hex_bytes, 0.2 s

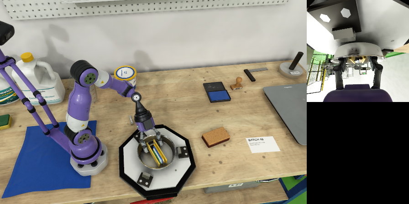R -3 743 432, 30 76 -57, 88 0 47, 52. Camera 1729, 0 74 67, 100 0 0

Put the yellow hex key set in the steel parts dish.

7CF8027418008008005C3
